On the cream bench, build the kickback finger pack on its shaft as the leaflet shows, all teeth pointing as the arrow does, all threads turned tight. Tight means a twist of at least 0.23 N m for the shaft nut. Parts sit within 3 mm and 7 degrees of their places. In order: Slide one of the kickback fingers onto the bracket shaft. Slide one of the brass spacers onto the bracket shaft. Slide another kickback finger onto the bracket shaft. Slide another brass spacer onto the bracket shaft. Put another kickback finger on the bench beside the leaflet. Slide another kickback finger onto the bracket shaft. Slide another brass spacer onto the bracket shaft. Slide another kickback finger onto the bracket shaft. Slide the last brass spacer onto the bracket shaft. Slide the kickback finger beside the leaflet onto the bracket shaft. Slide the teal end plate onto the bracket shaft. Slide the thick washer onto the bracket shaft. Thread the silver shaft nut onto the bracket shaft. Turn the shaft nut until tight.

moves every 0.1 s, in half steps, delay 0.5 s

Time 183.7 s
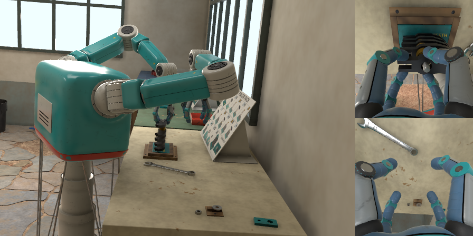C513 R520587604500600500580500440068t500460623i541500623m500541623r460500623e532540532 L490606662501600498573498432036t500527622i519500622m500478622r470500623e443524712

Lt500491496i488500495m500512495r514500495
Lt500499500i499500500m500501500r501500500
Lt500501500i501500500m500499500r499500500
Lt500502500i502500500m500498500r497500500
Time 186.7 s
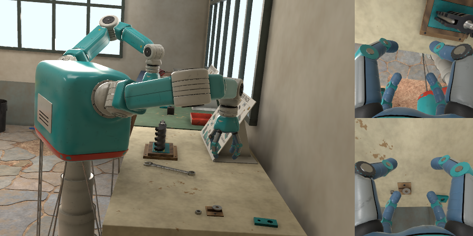C513 R546606558500600501572501430068t500460623i541500623m500541623r460500623e507541497 L471588686500600499586499448064t500539623i538500623m500461623r461500623e415514729

R550534409500506500500 L474498530502494502500
R550534415500506498500 L487498513
R541530427500506498500
R532522440
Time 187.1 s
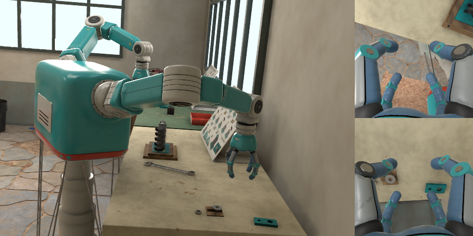C513 R558615538500600500567500426068t500460623i541500623m500541623r460500623e503540494 L459587701500600499591499460064t500539623i538500623m500461623r461500623e397516736

R521512459498502500500
R509504485
hold
hold
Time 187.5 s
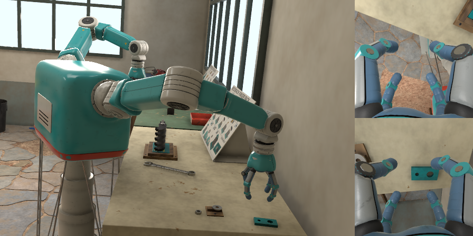C513 R568622520500600501564500423068t500460623i541500623m500541623r460500623e505543494 L455587705499600499593500462064t500539623i538500623m500461623r461500623e392518738

hold
hold
R500496498 L500498500
L500498502
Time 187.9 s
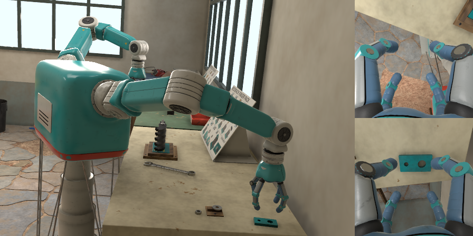C513 R571625515500600500563500423068t500460623i541500623m500541623r460500623e506544494 L455587705499600500592501462064t500539623i538500623m500461623r461500623e392518738

R500496500
hold
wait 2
R502518502
R506540502502498500500
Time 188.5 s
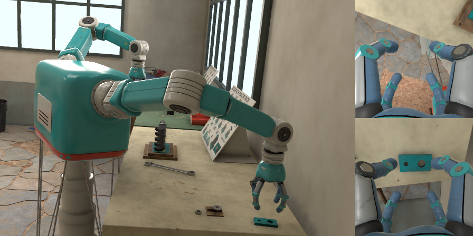C513 R571624515500600500563500422068t500460623i541500623m500541623r460500623e506544494 L456587706499600500592501462064t500539623i538500623m500461623r461500623e392518738

R506550502
R504548502500498500500
R500540500
R498528500
R498514500
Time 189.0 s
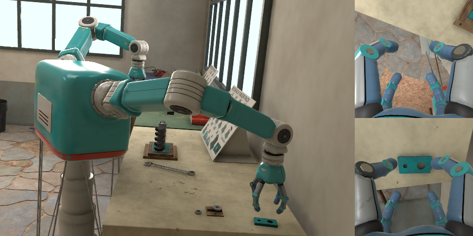C513 R572629515500600500564500423068t500460623i541500623m500541623r460500623e508546495 L456587706499600500592501462064t500539623i538500623m500461623r461500623e392518738

hold
hold
Rt500505500i495500500m500495500r505500500
hold
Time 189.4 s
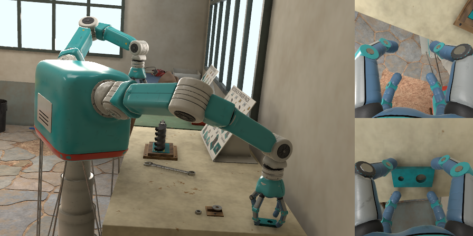C513 R572638516500600500564500423068t500460623i541500623m500541623r460500623e510550496 L456587706499600500592501462064t500539623i538500623m500461623r461500623e392518738

Ri495500500m500495500r505500500
Rt500504500i495500500m500495500r505500500
Rt500504500i495500500m500494500r505500500
Rt500504500i495500500m500494500r505500500
Rt500501500i495500500m500499499r505500500
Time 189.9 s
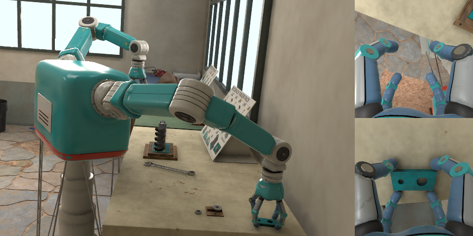C513 R572638516500600500564500423062t500463623i538500623m500538623r462500623e511550497 L456587706499600500592501462064t500539623i538500623m500461623r461500623e392518738

R500498500t500503499i494500498m500493498r506500498
Rt500511497i485500495m500483494r516500495
Rt500517494i476500490m500474490r525500490
Rt500518494i474500490m500473489r526500490 L500498500
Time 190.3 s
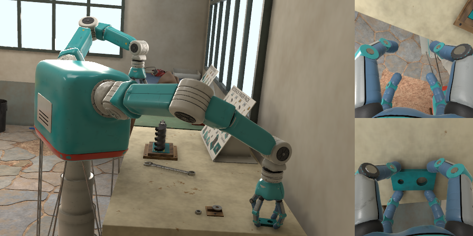C513 R572638516500600500564500423053t500467623i533500623m500533623r467500623e511550497 L456587706499600500592501462064t500539623i538500623m500461623r461500623e392518738

Ri475500490r524500490
Rm500475490
Rm500475489r524500490
hold
R498494500
R498478500
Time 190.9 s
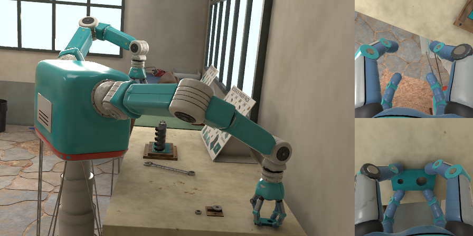C513 R572638516500600501564500423045t500472622i530500622m500530623r470500622e510550497 L456587706499600500592500462064t500539623i538500623m500461623r461500623e392518738

R493458510500502500500
R482444525500506500500
R469442546500512500500
R455448569500520500500
R446456585500524500500
